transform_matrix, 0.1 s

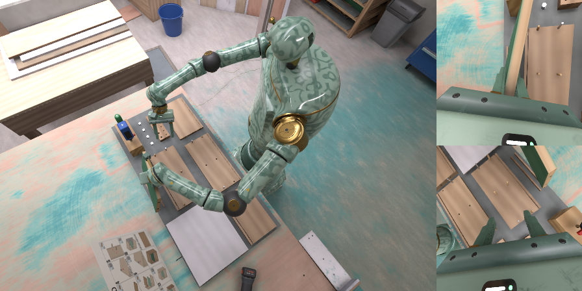R 562 108 184, -10 56 -82, 99 16 -1, 60. L 607 311 164, 40 -25 -88, -88 -38 -29, 16. Base. Camera 336 655 1183, -3 -45 -89, -100 -2 4
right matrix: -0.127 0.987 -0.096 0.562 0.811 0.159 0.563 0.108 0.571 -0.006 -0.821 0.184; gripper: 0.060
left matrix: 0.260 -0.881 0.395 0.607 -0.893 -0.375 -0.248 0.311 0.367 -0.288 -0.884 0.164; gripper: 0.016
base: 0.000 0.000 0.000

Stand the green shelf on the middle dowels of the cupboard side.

right matrix: -0.127 0.987 -0.094 0.562 0.811 0.158 0.564 0.108 0.571 -0.005 -0.821 0.184
left matrix: 0.095 -0.879 0.468 0.590 -0.972 -0.183 -0.146 0.299 0.214 -0.441 -0.872 0.169; gripper: 0.000
